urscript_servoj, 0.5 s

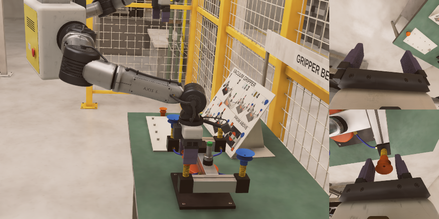R joints 81 112 -94 83 95 -78 -9, 196 -775 196, 0 0 -100, -35 -94 0, 51. L joints 96 35 -69 77 89 -115 43, 596 245 429, 0 0 -100, 0 -100 0, 94. Torso joints 368. Camera -401 -1733 740, 44 83 -34, 89 -45 6
servoj([1.4199, 1.9520, -1.6400, 1.4571, 1.6551, -1.3685, -0.1517]) # right
rq_move(116) # right
servoj([1.6744, 0.6086, -1.1957, 1.3522, 1.5618, -2.0129, 0.7579]) # left
rq_move(0) # left
set_torso([0.368])

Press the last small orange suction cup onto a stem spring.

servoj([1.3997, 1.9829, -1.5110, 1.5638, 1.6444, -1.4731, -0.0678]) # right
rq_move(108) # right
servoj([1.6752, 0.6091, -1.1960, 1.3510, 1.5611, -2.0136, 0.7560]) # left
